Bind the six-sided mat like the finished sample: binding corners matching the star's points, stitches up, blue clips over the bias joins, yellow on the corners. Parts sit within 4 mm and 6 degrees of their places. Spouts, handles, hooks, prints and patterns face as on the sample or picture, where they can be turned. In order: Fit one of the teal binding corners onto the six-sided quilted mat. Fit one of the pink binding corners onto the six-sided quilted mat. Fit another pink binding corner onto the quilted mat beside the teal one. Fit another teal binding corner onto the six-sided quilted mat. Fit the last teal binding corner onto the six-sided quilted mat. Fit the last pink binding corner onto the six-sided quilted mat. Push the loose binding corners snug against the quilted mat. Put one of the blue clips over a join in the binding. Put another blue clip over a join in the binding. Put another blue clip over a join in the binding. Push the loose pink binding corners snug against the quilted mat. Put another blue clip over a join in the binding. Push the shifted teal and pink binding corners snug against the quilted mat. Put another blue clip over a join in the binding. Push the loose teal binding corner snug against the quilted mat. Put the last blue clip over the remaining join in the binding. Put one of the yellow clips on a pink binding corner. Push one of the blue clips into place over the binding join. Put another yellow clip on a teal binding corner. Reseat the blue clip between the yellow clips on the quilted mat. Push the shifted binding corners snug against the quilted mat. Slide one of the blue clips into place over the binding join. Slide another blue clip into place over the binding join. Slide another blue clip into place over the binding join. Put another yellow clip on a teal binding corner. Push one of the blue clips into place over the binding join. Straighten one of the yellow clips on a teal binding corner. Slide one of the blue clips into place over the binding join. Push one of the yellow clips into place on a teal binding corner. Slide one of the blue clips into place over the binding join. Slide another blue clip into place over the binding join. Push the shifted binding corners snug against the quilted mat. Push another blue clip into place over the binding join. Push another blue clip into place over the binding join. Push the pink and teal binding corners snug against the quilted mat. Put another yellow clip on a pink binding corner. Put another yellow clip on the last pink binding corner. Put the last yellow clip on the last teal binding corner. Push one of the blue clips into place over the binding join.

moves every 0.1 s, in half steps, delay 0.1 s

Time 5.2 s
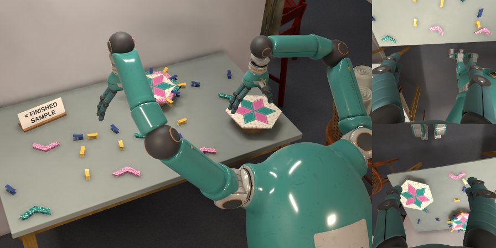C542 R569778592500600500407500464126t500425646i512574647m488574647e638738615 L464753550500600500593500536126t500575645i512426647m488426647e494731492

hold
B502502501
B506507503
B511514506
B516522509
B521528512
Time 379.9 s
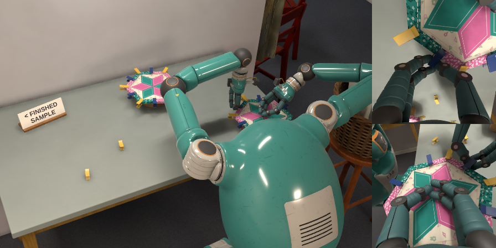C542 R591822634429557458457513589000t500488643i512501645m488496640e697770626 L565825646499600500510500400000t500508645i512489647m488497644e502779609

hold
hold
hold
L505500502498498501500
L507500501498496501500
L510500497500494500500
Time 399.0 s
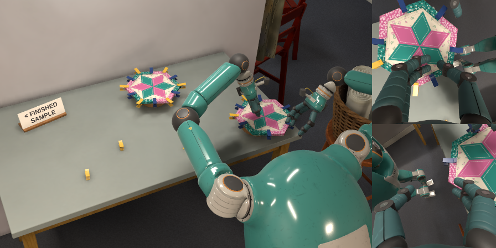C542 R617812605447579469484527595087t500447646i512551647m488551648e716768588 L584812623546589497509492401009t500513645i512487647m488487647e512781570

R516508530505542447500t500483500i500518499 L541518542499500435500t500495500i500505500m500505500
R513514529506544449500m500510499 L534522534498500446500t500495500i500505500m500505500
R513518529511546453500t500497500 L521524523500500466500t500495500i500505500m500505500
R515518528515546456500 L512528509500500484500t500499499i500502499m500502499
R512520523514540463500 L504522503502500495500t500495498i500505498m500505498
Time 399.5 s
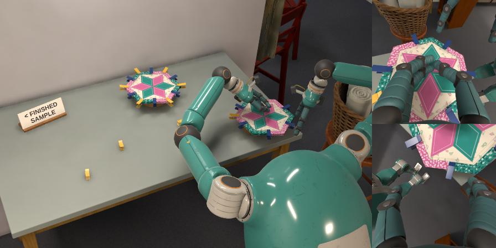C542 R622816614484598491538514591126t500425646i512574646m488574646e705763600 L594817632581558495503487401000t500506645i512494647m488494647e515803570

R508524519513530473500 Lt500491496i500508497m500508497
R503534514508520482500e475492521 L500502500t500489495i500509496m500509496
R498544508504510491500t500501500e481494515 Lt500493497i500505498m500506498
R489538506503504496500 Lt500499500i500501500m500501500
R482526510 Li500500501
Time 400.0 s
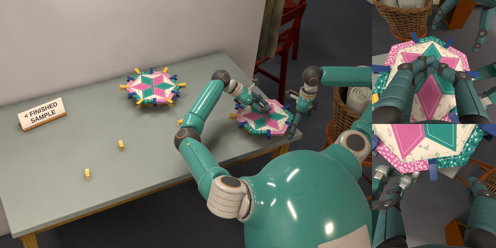C542 R623825617498600500554501584126t500425646i512574646m488574646e698761606 L594818632582557495503487401000t500504644i512496646m488496646e515804570

R482514510 Li500501500
hold
hold
hold
hold
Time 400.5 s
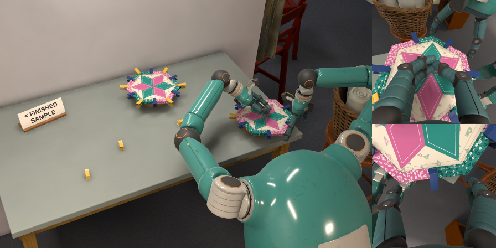C542 R621826619498600500554501584126t500425646i512574646m488574646e696761608 L594818632582557495503487401000t500505645i512496646m488496646e515804570

hold
R500498500
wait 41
Rt500496498i500503499m500503499
Rt500488493i500512494m500512494
Rt500479486i500522488m500521488
Rt500477482i500525484m500524484
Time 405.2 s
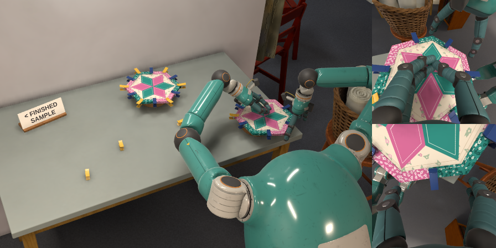C542 R621826619498600500554501584126t500422644i512577645m488577645e696761608 L594818632582557495503487401000t500505645i512496646m488496646e515804570

Rt500483485i500519486m500519486
hold
Ri500504496m500505496
Rt500498499
hold
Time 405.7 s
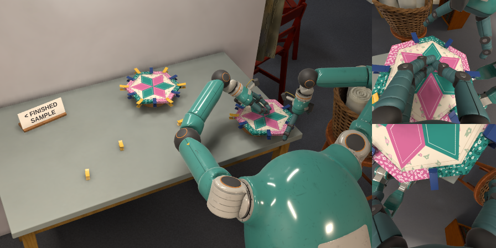C542 R621826619498600500554501584126t500399626i512602629m488603628e696761608 L594818632582557495503487401000t500505645i512496646m488496646e515804570

R498500501t500503503i500496503m500496503
R490498507t500512510i500487508m500487508
R480498513501500497500t500512510i500487508m500487508
R473498517t500507506i500495503m500495503
R472498515t500505503i500497502m500497502
R482498510t500502501i500497502m500497502
